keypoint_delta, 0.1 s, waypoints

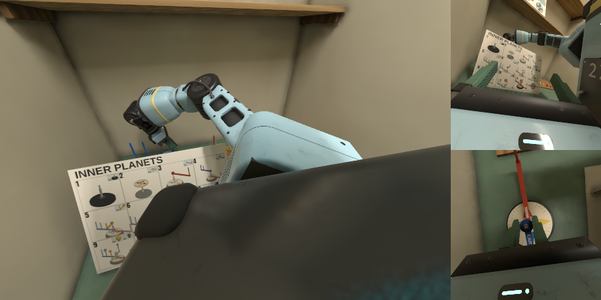R -226 426 598, 46 87 20, 40 -1 -91, 26. L -184 372 -52, 2 -29 96, 98 -17 -7, 110. Base. Head -80 37. Camera 553, 0 60 80, 100 0 0

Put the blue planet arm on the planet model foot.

R501542500510500479491501524 L500500500500501500500500500 B500500500 E501500
